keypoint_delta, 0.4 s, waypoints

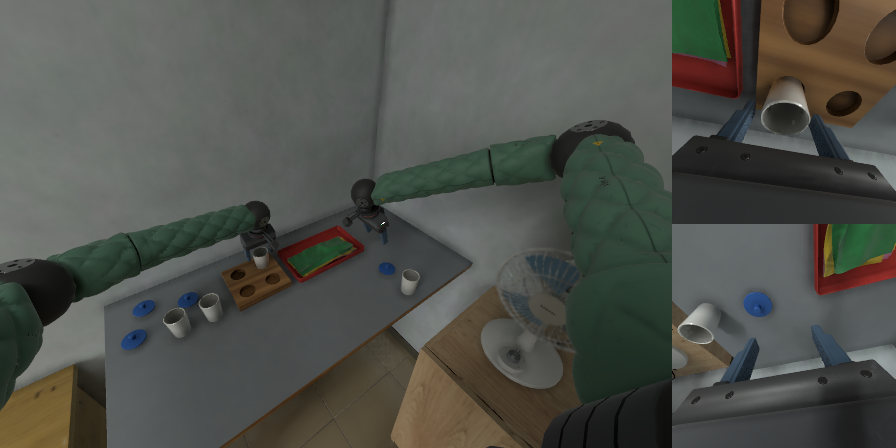R 147 596 760, 28 94 21, -58 -1 81, 74. L -283 670 743, -15 97 21, -81 0 -58, 76. Base. Camera 743, 0 59 81, 100 0 0

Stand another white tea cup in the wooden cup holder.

R500500500 L495469489500500500500500500 B500500500
